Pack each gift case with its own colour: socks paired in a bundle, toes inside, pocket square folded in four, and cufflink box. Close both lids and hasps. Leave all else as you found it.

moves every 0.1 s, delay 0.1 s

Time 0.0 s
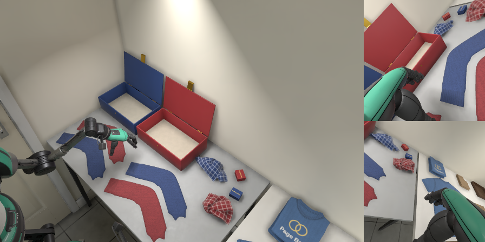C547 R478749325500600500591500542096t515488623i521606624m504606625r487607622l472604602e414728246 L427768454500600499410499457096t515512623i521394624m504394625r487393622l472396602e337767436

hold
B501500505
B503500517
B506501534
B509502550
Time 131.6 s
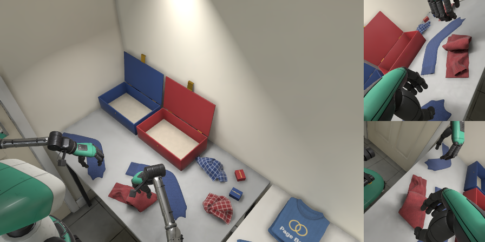C547 R459768397512599491424515563036t515521624i521572625m504573625r487573622l472575609e493737312 L394771437501600500405501470040t515480624i521425626m504425625r488425622l472423609e287716414

R521502487505502507500
R520503487505502507500
R519503488505502506500
R518504488504501505500
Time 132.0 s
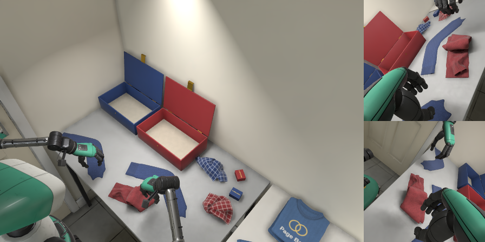C547 R467769392503600498425503566036t515521624i521572625m504573625r487573622l472575609e494738300 L394772437501600500405501470040t515480624i521425626m504425625r488425622l472423609e287716414

R517504489504501505500
R516504490503501504500
R514504491503501504500
R512504493502501503500
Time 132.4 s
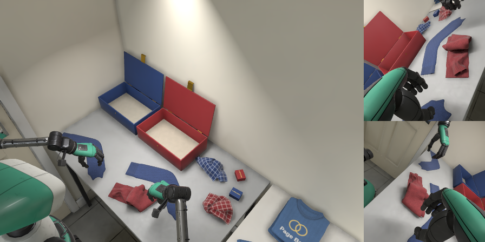C547 R473770388497600504426495567036t515521624i521572625m504573625r487573622l472575609e494739292 L394772437500600500405501470040t515480624i521425626m504425625r488425622l472423609e287716414

R509504494502501503500
R506502497
R502501498
hold
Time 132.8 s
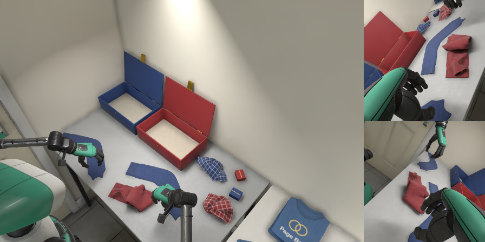C547 R476772386493600506427491568036t515521624i521572625m504573625r487573622l472575609e494739287 L394772437500600500405500470040t515480624i521425626m504425625r488425622l472423609e287716414

hold
L502501498500502500500
L505502496500505500500
L507504494500507500500
L509505493500509500500
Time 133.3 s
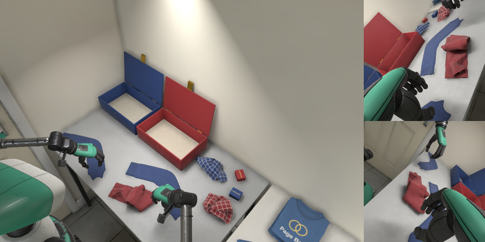C547 R476772386493600506427491568036t515521624i521572625m504573625r487573622l472575609e494739287 L394772436500600500404500473040t515480624i521425626m504425625r488425622l472423609e288715415

L511505491500510500500
L512505490500511501500
L512506489500512500500
L513507489500513500500
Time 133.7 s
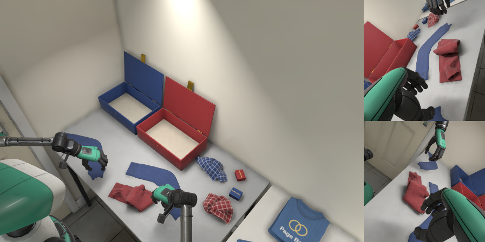C547 R476772386493600506427491568036t515521624i521572625m504573625r487573622l472575609e494739287 L398774433500600500401500486040t515480624i521425626m504425625r488425622l472423609e292714419

L513507489499513500500
L513506490499513500500
L513506490500512500500
L512506490500512500500e517492514
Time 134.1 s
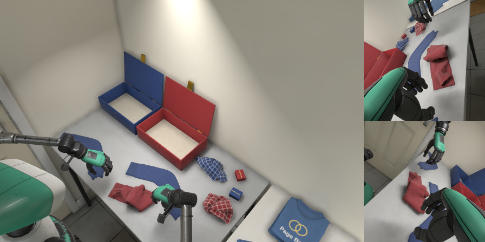C547 R476772386493600506427491568036t515521624i521572625m504573625r487573622l472575609e494739287 L404777428500600500400500504040t515480624i521425626m504425625r488425622l472423609e298712425

L511506490500511500500
L510504492500510499500
L508504493500508500500
L506503495500506500500
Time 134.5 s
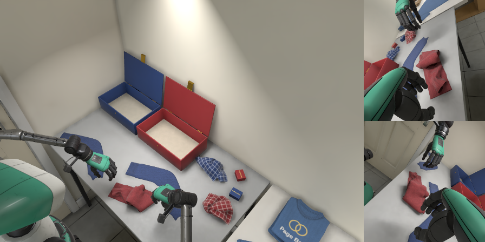C547 R476772386493600506427491568036t515521624i521572625m504573625r487573622l472575609e494739287 L408779424500600500402500520040t515480624i521425626m504425625r488425622l472423609e304709430

hold
L501500499
hold
hold
hold
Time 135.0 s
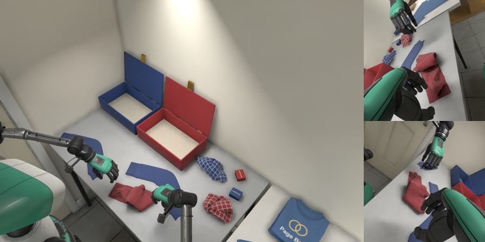C547 R476772386493600506427491568036t515521624i521572625m504573625r487573622l472575609e494739287 L410780423500600500403500525040t515480624i521425626m504425625r488425622l472423609e307708431

R499500501t500494500i500506500m500506500r500506500l500506500 L498498501t500499500i500502500r500502500l500502500
R498500502t500490500i500510500m500510500r500510500l501507500 L496497503500499500500t500493499i500505499m500502500
R497500503501500501500l501506500 L495496505500497500500t500499500i500502500m501500500
R496499503501501501500l500505500 L494496505500496500500t500493499i500504499m500502499
R495500503 L493495506500496500500t500502501i500499500m500501500
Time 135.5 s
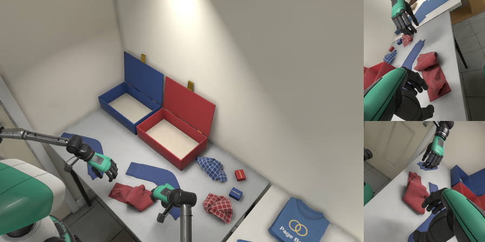C547 R476772387493600507427490567053t515513624i521581625m504581625r487582622l473582609e493740288 L409779424500600500403500523034t515477624i521429625m504426625r488427622l472425609e305709430

R495500503501501501500 L491494507500496500500
R495501504 L491494508500496500500
R495501504501501501500 L490493509500495500500
R495502504 L489493510500494500500
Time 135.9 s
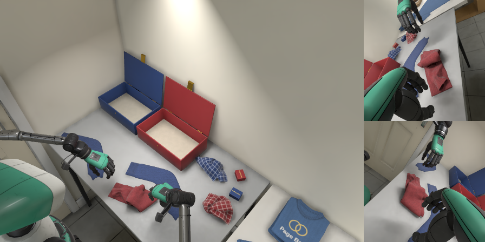C547 R474772388492599508428488568056t515511624i521582625m504582625r487583622l472585609e493740289 L406777427500600500402500517035t515478624i521428625m504427625r488427622l472425609e301710427

R494502504501501501500 L488493511500494500500
R494502505501501501500 L487493512500494500500
R494502505501501501500e500500502 L486493513500493500500
R494502505501501501500e500500502 L486494513500492500500
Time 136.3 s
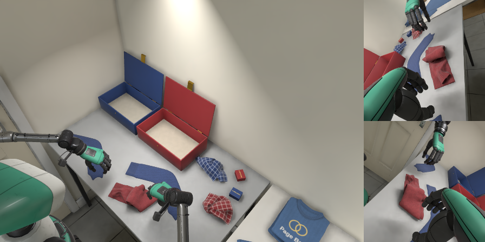C547 R471773390491599509429487569056t515511624i521582625m504582625r487583622l472585609e493742289 L401774431500600500400500509036t515478625i521428625m504427625r488427622l472425609e295712423

R494502505501501501500e500501501 L485495514500492500500
R493503505502501502500 L484495515500492500500
R493504505 L483496516500491500500
R493504505501501501500 L482497516500491500500
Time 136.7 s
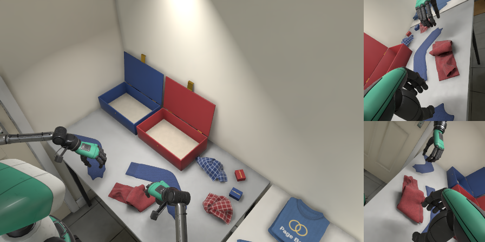C547 R469774392489599511430485570056t515511624i521582625m504582625r487583622l472585609e493742290 L395772437501600500400501498036t515478625i521428625m504427625r488427622l472425609e290715417

R493504505501501501500 L481498517500491500500
R493504506502501501500 L480499518500490501500
R492505506502501501500 L479500520500489501500e491507486
R492506506501501501500 L478500523501488500500e491508485
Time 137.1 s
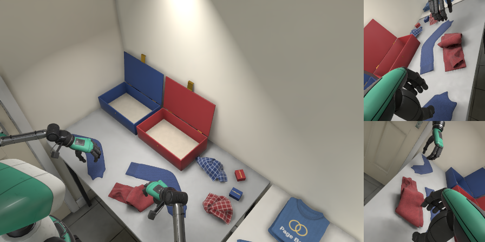C547 R466776395488598513431482570056t515511624i521582625m504582625r487583622l472585609e492744291 L387771444501600499401500485036t515478625i521428625m504427625r488427622l472425609e285717412

R492508506501501502500 L477500525501487500500e492507486
R492509506502501502500 L475500525500487500500e493505487
R492510505 L475500526500487500500e495506489
R493509505501501501500 L475499526500487500500e495504490
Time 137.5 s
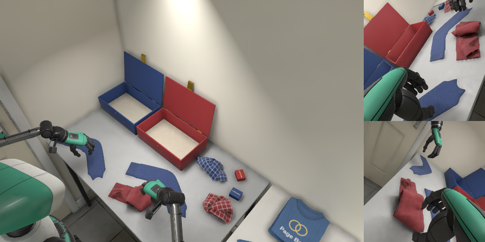C547 R463779397485598515433479571056t515511624i521582625m504582625r487583622l472585609e491746293 L378772454501600500405500468036t515478625i521428625m504427625r488427622l472425609e282720406

R494510505501502501500 L476499526500486500500e497505492
R494510505 L477499525500487501500
R494509504502501501500 L479500523500488501500
R495510503 L480501521500489500500
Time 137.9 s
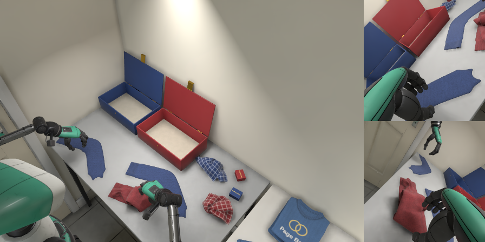C547 R460783399485597516434478572056t515511624i521582625m504582625r487583622l472585609e489748293 L368771464501600500413500451036t515478625i521428625m504427625r488427622l472425609e280721402

R497509503 L483500519501490500500
R498508502 L485499517501491500500
R498508501501500501500 L486500515500492500500
R499507501 L487500513500492500500
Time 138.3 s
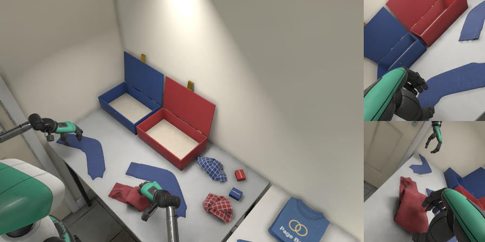C547 R459786401484597518435476572056t515511624i521582625m504582625r487583622l472585609e488750294 L361772472500600500421500439036t515478625i521428625m504427625r488427622l472425609e280721401

R499507501 L488501512500492500500e500503499
R499506501 L489501511500493500500
R498507501 L489502511500494500500
R499506501 L490501510501494501500
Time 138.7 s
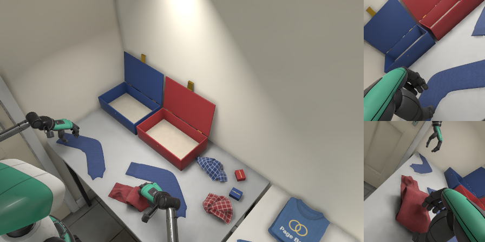C547 R458790401483597518435475572056t515511624i521582625m504582625r487583622l472585609e487751294 L356772477501600499428500431036t515478625i521428625m504427625r488427622l472425609e280722401

R499506500 L492501509500495501500
R500505500501500501500 L493501508500495500500
R500505501 L494502507500496500500
R500505501 L494502506500496500500
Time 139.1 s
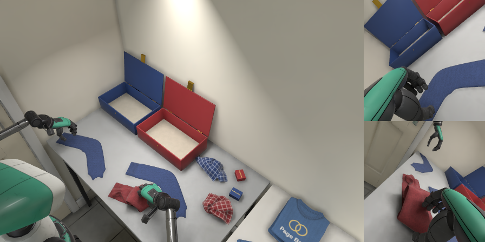C547 R458792401483597519435475571056t515511624i521582625m504582625r487583622l472585609e487752294 L353773481500600500433500426036t515478625i521428625m504427625r488427622l472425609e280721401

R500504500 L495502505500497500500
R500503500 L496501505500497500500
R500503500 L497501504500498500500
R500503500 L497501503500498500500
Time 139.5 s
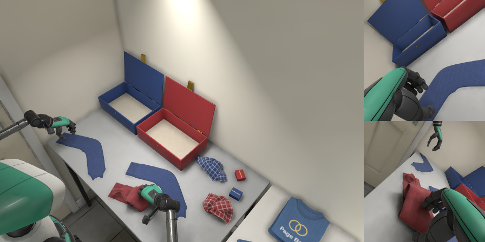C547 R458794402482597519435474571056t515511624i521582625m504582625r487583622l472585609e486753294 L350774483500600500437500423036t515478625i521428625m504427625r488427622l472425609e280721401

R500503500 L498501502500498500500
hold
hold
hold
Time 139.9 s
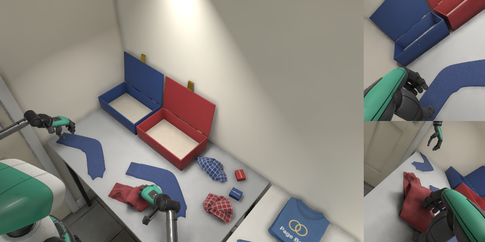C547 R458795402482597519435474571056t515511624i521582625m504582625r487583622l472585609e486754294 L350774485500600499439500421036t515478625i521428625m504427625r488427622l472425609e280721402

hold
R499500500
R499501500 L499500500
R499502500
R500503500
hold
R500502501
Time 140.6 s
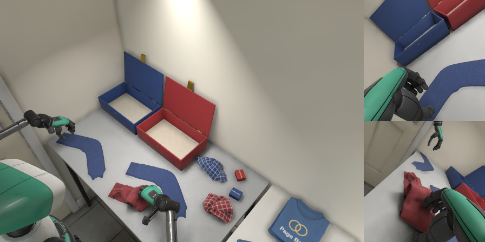C547 R458796402482597519435474571056t515511624i521582625m504582625r487583622l472585609e486754294 L349774485500600500439500421036t515478625i521428625m504427625r488427622l472425609e280721402

R499502501
R499503501
hold
hold
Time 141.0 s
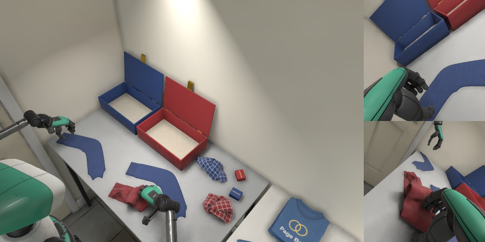C547 R457796402483597519435474571057t515511624i521582625m504582625r487583622l472585609e485754295 L349774484500600500439500421036t515478625i521428625m504427625r488427622l472425609e280721402

hold
Rt500501500
R500502499
Rt500501501
hold
R499502500
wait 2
Rt500504500i500495500m500495500r500495500l500496500
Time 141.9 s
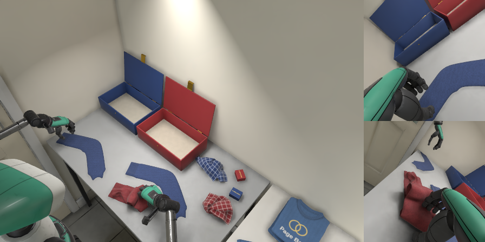C547 R457796402483597519435474571056t515511625i521582625m504582625r487583622l472585609e486754295 L349774484500600500439500421036t515478625i521428625m504427625r488427622l472425609e280721402

hold
Ri500495500m500495500r500495500l500496500
Rt500504500i500495500m500495500r500495500l500496500
Rt500504500i500495500m500495500r500495500l500496500
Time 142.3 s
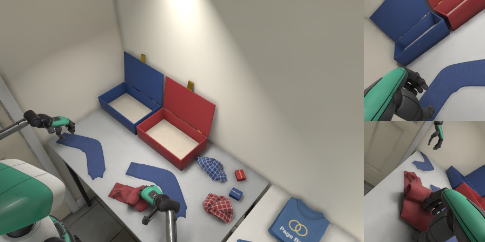C547 R457796402483597519435474571048t515513625i521577625m504577625r487577622l472580609e486754295 L349774484500600500439500421036t515478625i521428625m504427625r488427622l472425609e280721402

Rt500504500i500495500m500495500r500495500l500496500
Rt500505500i500495500m500495500r500494500l500496500
Rt500505500i500495500m500495500r500494500l500496500
Rt500506500i500495500m500495500r500494500l500496500
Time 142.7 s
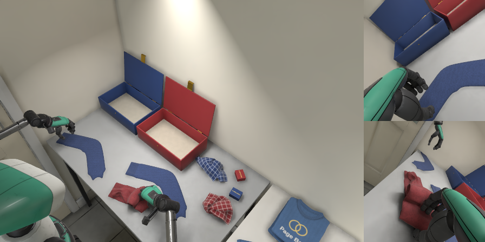C547 R457796402483597519435474571037t515518625i521571625m504570625r488570622l472575609e485754295 L349774484500600500439500421036t515478625i521428625m504427625r488427622l472425609e280721402

Rt500506500i500495500m500495500r500494500l500495500
Rt500506500i500495500m500495500r500494500l500495500
R500501501t500507500i500495500m500494500r500494500l500495500
R500502501t500507500i500495500m500494500r500494500l500495500
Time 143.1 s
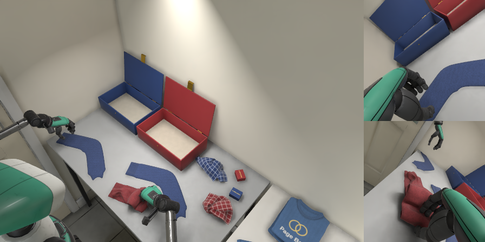C547 R457797402482597519435474571025t515525625i521565625m504564626r488563622l472569609e485754295 L349774485500600500439500421036t515478625i521428625m504427625r488427622l472425609e280721402

Rt500507500i500495500m500494500r500494500l501494500
R499502500t500507500i500494500m500494500r500494500l501494500
Rt500507499i500494499m500494499r500494500l500494500
Rt500507499i500493499m500493499r500494500l500494500
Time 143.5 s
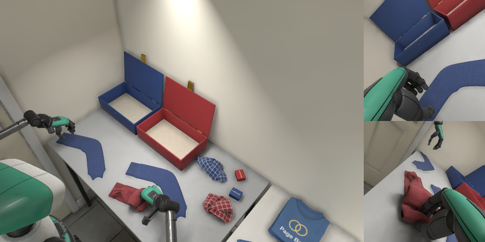C547 R457797403482596519435474571011t515533625i521559626m504558626r487555622l473562610e485755295 L349774485500600500439500421036t515478625i521428625m504427625r488427622l472425609e280721402

R501502499t500507499i500494499m500493499r500494499l500494500
Ri500494500r500495499l500494500
R501503499t501502500i500494500m500499499l500494500
Ri500492499l500494500
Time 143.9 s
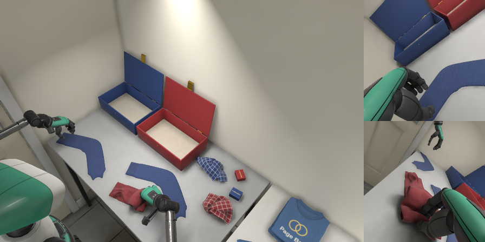C547 R457797403482596520435473571005t514535625i521556627m504555627r487549622l472554610e485755295 L349774484500600500439500421036t515478625i521428625m504427625r488427622l472425609e280721402

Rt501505499i500494498m500497499
Rt501518494i499490496m501493498
Rt503530488i498485493m501491496
R501502499t505537483i498480491m501489495
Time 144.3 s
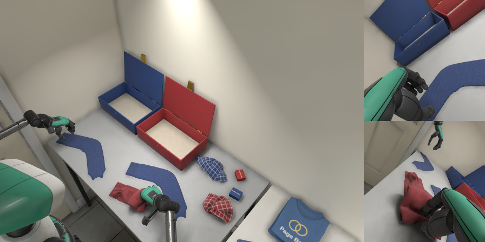C547 R457797403482596520435473571003t514535625i521554626m504554626r487549622l472549610e485755295 L349774484500600500439500421036t515478625i521428625m504427625r488427622l472425609e280721402

Rt505536483
R500503500
R500503500
hold
hold
R500503500
hold
hold
R500503500
hold
R499503500
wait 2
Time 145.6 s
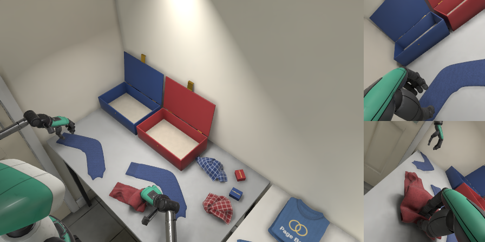C547 R457797403482596520435474571003t514536625i520554626m504554626r487549622l472549610e485755295 L349774484500600500439500421036t515478625i521428625m504427625r488427622l472425609e280721402

hold
R499503501
hold
R500502500
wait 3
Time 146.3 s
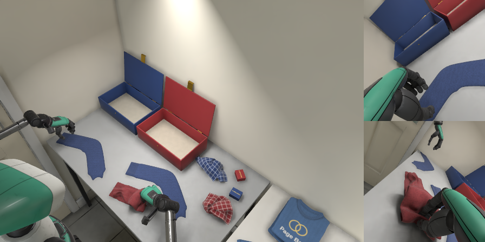C547 R457797403482596520435474571002t514536625i520554626m504554626r487549622l472549610e485755295 L349774484500600500439500421036t515478625i521428625m504427625r488427622l472425609e280721402

hold
R499499500498500499500
R499495501497499498500
R499491502496498497500
R499488502496498496500
R498486502496498495500
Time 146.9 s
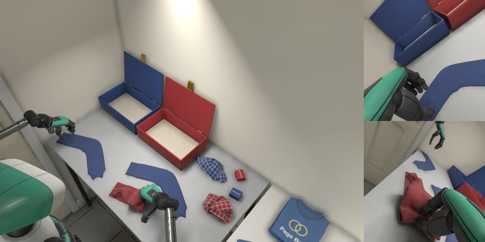C547 R457795403484597516434477571002t514536625i520554626m504553626r487549622l472549610e486754297 L349774485500600499439500421036t515478625i521428625m504427625r488427622l472425609e280721402

R497486503495498495500
R496486503495497495500
R496487503494497494500
R495488504494497494500
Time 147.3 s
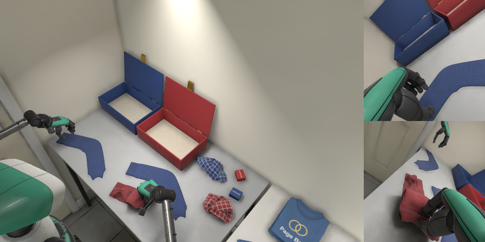C547 R456790404490599509430486570002t515536625i520554626m504553626r487549622l472549610e487751302 L349774485500600500439500421036t515478625i521428625m504427625r488427622l472425609e280721402

R494488505495497494500
R493490504495497494500
R493491504495497494500
R494492504496497495500
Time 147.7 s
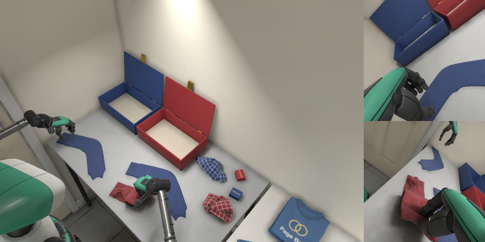C547 R454786405498600502427498568002t515536625i520554626m504553626r487549622l472549610e488747309 L349774485500600500439500421036t515478625i521428625m504427625r488427622l472425609e280721402

R494494504496497496500
R494496503497497497500
R495497503498498497500m500490495
R497498501
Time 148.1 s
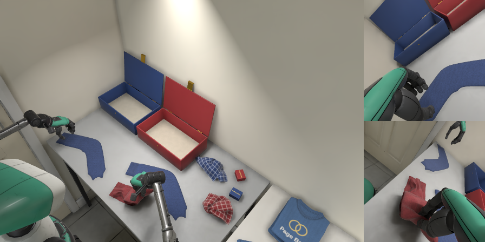C547 R451783407504600496424506565002t515536625i520554626m504553626r487549622l472549610e488745315 L349774485500600500439500421036t515478625i521428625m504427625r488427622l472425609e280721402

Ri499479491
hold
Rm502490495
Rt505536483
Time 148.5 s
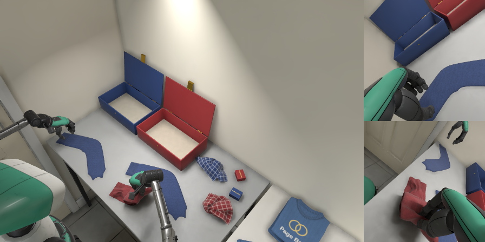C547 R451783407506600495423507564002t515536625i520554626m503553626r487549622l472549610e488745316 L349774485500600500439500421036t515478625i521428625m504427625r488427622l472425609e280721402

hold
hold
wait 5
R498498501499499499500
R496497502498498498500
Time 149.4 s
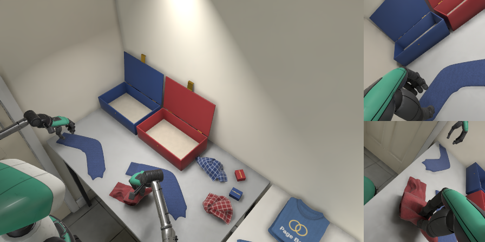C547 R451783407506600495423507564002t515536625i520554626m505553626r487549622l472549610e488745316 L349774485500600499439500421036t515478625i521428625m504427625r488427622l472425609e280721402

R494496502497498497500
R494496502497498497500
R493495503497497496500
R492495503497497496500
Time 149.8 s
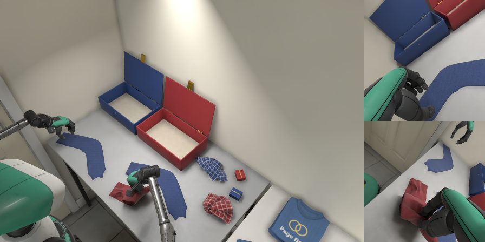C547 R449781408510599492422513561002t515536625i520554626m505553626r487548622l472549610e487744320 L349774485500600499439500421036t515478625i521428625m504427625r488427622l472425609e280721402

R490494504497496496500
R490494504497496495500
R489495504496496494500
R489496504496497494500
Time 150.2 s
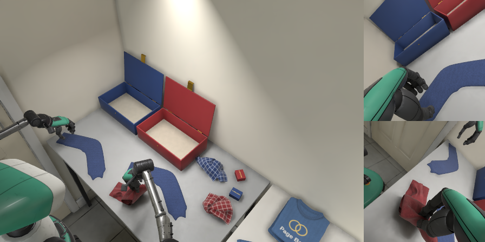C547 R445779409517598488420520556002t515536625i520554626m505553626r487548622l472549610e485741326 L349774485500600500439500421036t515478625i521428625m504427625r488427622l472425609e280721402

R488497504496497494500
R488497504496496493500
R486499504496495493500
R486499505496496493500
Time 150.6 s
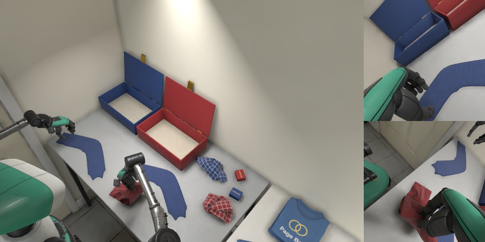C547 R441778411526595484419531550002t515536625i520554626m505552626r487548622l472549610e482739333 L349774485500600500439500421036t515478625i521428625m504427625r488427622l472425609e280721402

R486501505495496493500
R486501505496496493500
R486502505496496493500
R486503504496496492500
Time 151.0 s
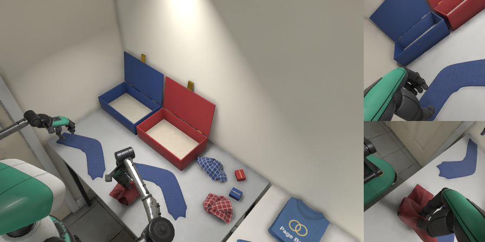C547 R435779413536591480420541544002t516536625i520554626m505552626r487548622l472549610e477736341 L349774485500600500439500421036t515478625i521428625m504427625r488427622l472425609e280721402

R486503504496496492500
R486504504497496492500
R487504504497497492500
R488504503497497492500e485491515
